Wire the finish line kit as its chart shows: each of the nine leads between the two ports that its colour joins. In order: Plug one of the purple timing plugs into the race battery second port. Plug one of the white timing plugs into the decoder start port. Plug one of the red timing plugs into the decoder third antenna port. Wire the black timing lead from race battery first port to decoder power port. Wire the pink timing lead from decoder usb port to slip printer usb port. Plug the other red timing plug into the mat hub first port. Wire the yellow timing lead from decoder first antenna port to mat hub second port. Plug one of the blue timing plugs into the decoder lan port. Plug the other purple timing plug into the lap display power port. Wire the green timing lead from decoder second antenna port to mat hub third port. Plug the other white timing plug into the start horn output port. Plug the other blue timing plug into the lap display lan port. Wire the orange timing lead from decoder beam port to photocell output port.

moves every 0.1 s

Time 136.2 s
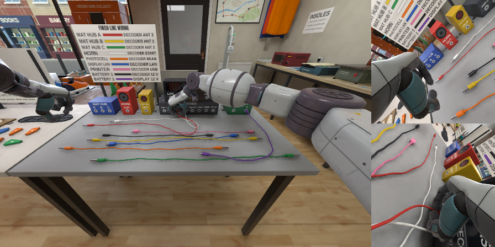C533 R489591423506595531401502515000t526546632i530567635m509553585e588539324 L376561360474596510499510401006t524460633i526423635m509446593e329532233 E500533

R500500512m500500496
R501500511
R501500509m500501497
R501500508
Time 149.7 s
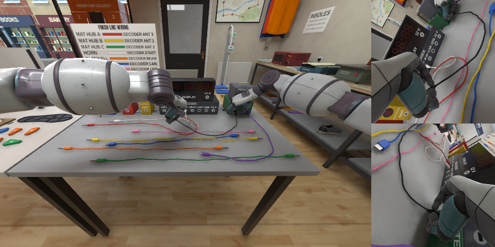C533 R578590422500593538400498504001t525542634i527570636m509556579e633543297 L485578383474592528445509417000t524457633i527428635m509444579e377521305 E500533

hold
hold
R500500502494501499500t500506497i501494497m500500501
R500500503487502500500t500509496i502492496
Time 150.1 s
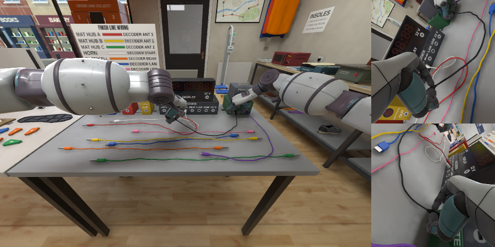C533 R578590422501594533400499505000t525542634i527570636m509556580e632543299 L485578383473592528445509417000t524457633i527428635m509444579e377521305 E500533

R499500505484502500500t500510495i502491495m500500499
R499502505485501500500i501491495m500500499
R499501505490501499500t501511495i501489494
R500500504t501513494i502487493
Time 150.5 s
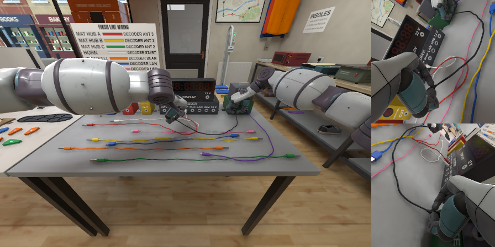C533 R578590423501598520400499508000t524542634i527570636m509556579e624542306 L485578383474592527445509417000t524457633i527428635m509444579e378521305 E500533

R502501500497499500500t502514493i503487492
hold
hold
hold
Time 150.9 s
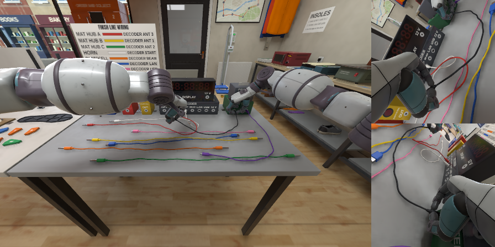C533 R578590423500598518400499507000t525543633i530570636m509556579e622542306 L485578383474592527445509417000t524457633i527428636m509444579e378521305 E500533

R501500499
R501500498t501511495i500489494m500501498
R500500492t500506497i499493496
R500500485t500505497i499494496
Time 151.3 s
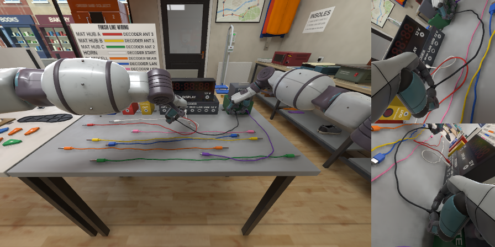C533 R578591421500599517400499507000t524543634i528570636m509556577e623542306 L485578383474592527445509417000t524457633i527428636m509444579e377521305 E500533

R500499482
R501499483i501495497m500500501
R500500490t501505498
hold
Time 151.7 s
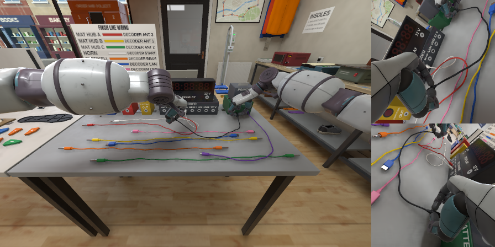C533 R578590415500598518400499507001t523542633i528570636m509557578e630542301 L485578383474592528445509417000t524457633i527428636m509444579e377521305 E500533

Ri500496498
hold
Rm500499501
hold
R500499499
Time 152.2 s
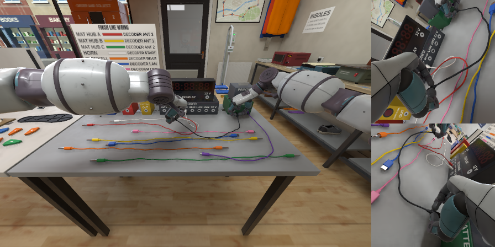C533 R578590415500599517400499507001t523542633i527570636m509556579e629542301 L485578383474592528445509417000t524457633i527428636m509444579e377521305 E500533

R500492495499500500500
R501483490497500501500
R501480490491500503500e495489504
R501485493486501504500
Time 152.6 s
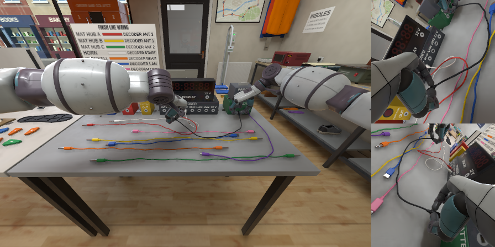C533 R578585412498599512400497507000t523542633i527570636m509556579e630540301 L485578383474592528445509417000t524457633i527428636m509444579e377521305 E500533

R500506498485501504500
R500529501488500503500t501506497i501494497
R500536502493500502500t501507497
R500527501497500500500t501504498i501496498
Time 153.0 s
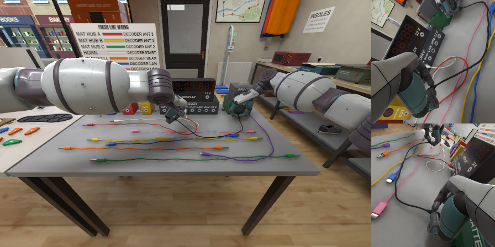C533 R578593411493600495401494508000t523542633i527570636m509556579e623544306 L485578383473592527445509417000t524457633i527428636m509444579e377520305 E500533

R500513499
Re500498500
hold
hold
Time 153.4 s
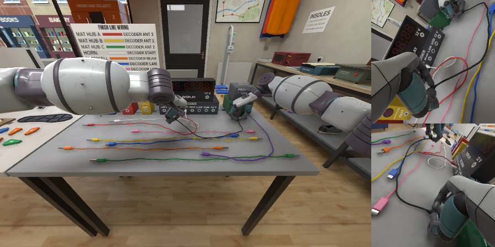C533 R578596411494600494401494508000t523542633i527570636m509556579e622544307 L485578383474592528445509417000t524457633i527428636m509444579e378521305 E500533

hold
hold
Rt500502499i500498499
Rt500501500i500499500
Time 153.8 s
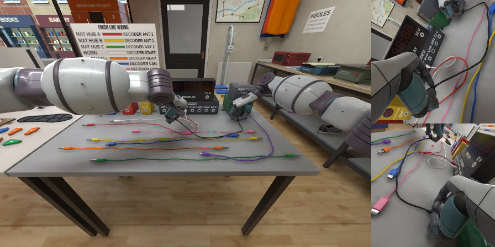C533 R578596411494600495401494508001t523542633i527570636m509556579e622544306 L485578383474592528445509417000t524457633i527428636m509444579e377521305 E500533

Rt500499500i500501500
hold
Rt500498500i500502500
Rt500498500i499505500m500499505
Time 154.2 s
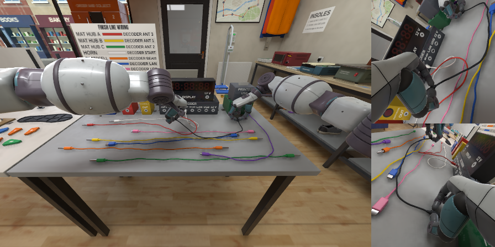C533 R578596411494600495401494508003t523540633i527572636m509555579e622544306 L485578383474592528445509417000t524457633i527428636m509444579e377521305 E500533

Rt500499500m500498509
Rt501501500m500498509
Ri500500499m500500507
Rm500501505
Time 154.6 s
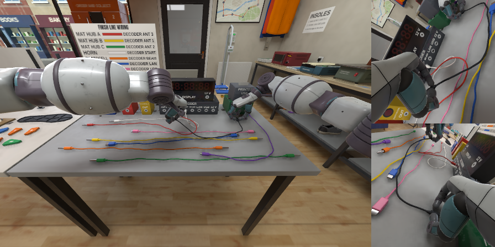C533 R578596411494600495401494508003t524541633i527575635m509554590e622544306 L485578383474592528445509417000t524457633i527428636m509444579e377521305 E500533

R500500500503500500500
R501500499508500500500
R502501497513500500500
R502501496515499501500
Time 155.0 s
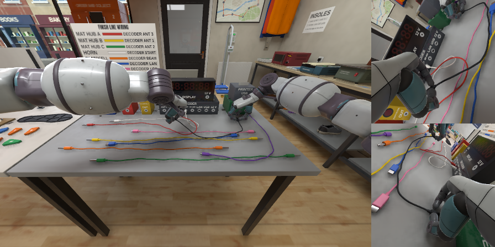C533 R578596411494600508400494507003t524541633i527575635m509554592e628545302 L485578383474592527445509417000t524457633i527428636m509444579e377521305 E500533

R502501497515499501500
R501502498515499501500e524504477
R501502498515500501500m500500501
R501502497515500500500
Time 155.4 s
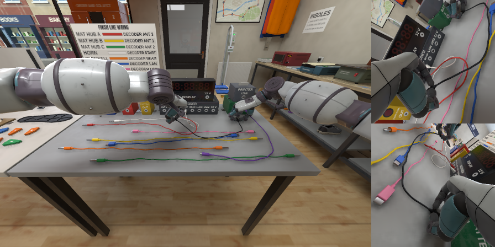C533 R578596411494596529400492505003t524541633i527575635m509554593e638547292 L485578383474592528445509417000t524457633i527428636m509444579e377521305 E500533

R502502497512499500500
R501500499507499501500
hold
Lt501496499i500503499m500501500
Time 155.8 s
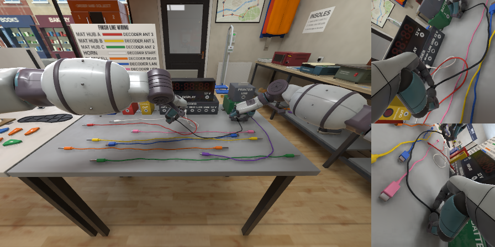C533 R579597411493593537400491504003t524541633i527575635m509554593e643549288 L485578383474592528445509417000t524457633i527428636m509444580e377521305 E500533

R499501500
hold
hold
hold
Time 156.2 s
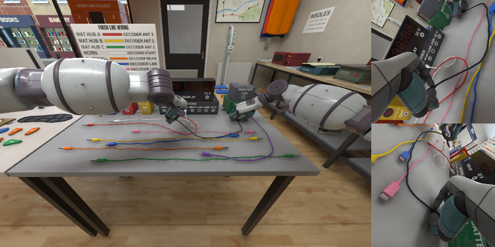C533 R579597411493593537400491504003t524541633i527575635m509554593e642549288 L485578383474592528445509417000t524456633i527428636m509445580e377521305 E500533

R499501499
hold
Rt500501500
hold
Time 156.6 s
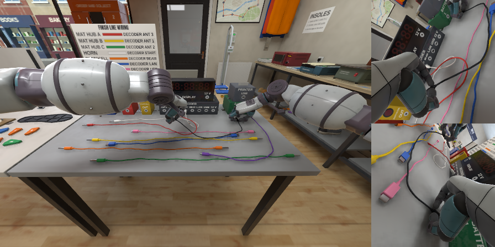C533 R578597410493593537400491504003t524542633i527575635m509554593e643549288 L485578383474592528445509417000t524456633i527428636m509445580e377521305 E500533

R500501501
R500501502
R500501504
R500502504
